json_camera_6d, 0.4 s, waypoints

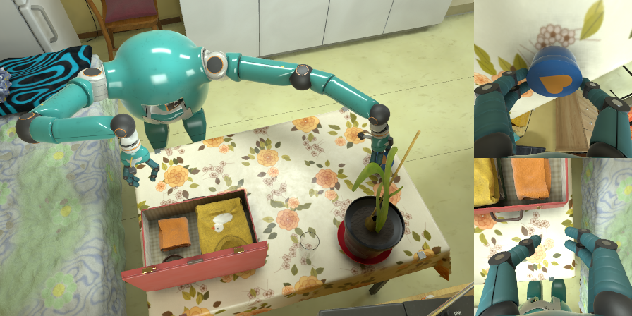R -312 72 1302, 10 71 70, -98 18 -5, 37, tips 0 -28 146, 12 26 147, -12 26 147. L 548 11 1455, 31 66 68, 56 -71 43, 76, tips 0 49 146, 12 -45 146, -12 -43 146. Base. Camera 1290, -5 -55 -84
{"right": {"position": [-0.312, 0.072, 1.302], "rotation": [0.162, 0.680, -0.716, -0.982, 0.183, -0.048], "gripper": 0.037, "thumb": [0.000, -0.028, 0.146], "index": [0.012, 0.026, 0.147], "middle": [-0.012, 0.026, 0.147]}, "left": {"position": [0.548, 0.011, 1.455], "rotation": [-0.764, -0.249, 0.595, 0.564, -0.705, 0.429], "gripper": 0.076, "thumb": [0.000, 0.049, 0.146], "index": [0.012, -0.045, 0.146], "middle": [-0.012, -0.043, 0.146]}, "base": [0.000, 0.000, 0.000]}

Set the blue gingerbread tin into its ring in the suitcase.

{"right": {"position": [-0.312, 0.072, 1.302], "rotation": [0.162, 0.680, -0.716, -0.982, 0.183, -0.048], "gripper": 0.037, "thumb": [0.000, -0.028, 0.145], "index": [0.012, 0.027, 0.147], "middle": [-0.012, 0.026, 0.147]}, "left": {"position": [0.545, 0.002, 1.443], "rotation": [-0.762, -0.252, 0.597, 0.568, -0.703, 0.428], "gripper": 0.060, "thumb": [0.000, 0.029, 0.144], "index": [0.012, -0.029, 0.145], "middle": [-0.012, -0.028, 0.145]}, "base": [0.000, 0.000, 0.000]}
